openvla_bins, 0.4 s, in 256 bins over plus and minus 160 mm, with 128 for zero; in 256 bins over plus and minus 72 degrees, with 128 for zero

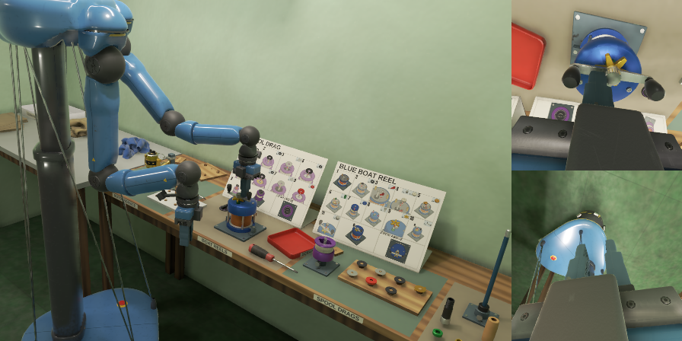R -218 215 1413, -9 93 36, -15 35 -93, 24. L -41 85 1688, -8 93 36, -79 -28 54, 0. Base. Camera 862, 8 -93 -36

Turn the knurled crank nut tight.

128 128 128 128 128 128 65 117 132 114 128 128 128 0 128 128 128
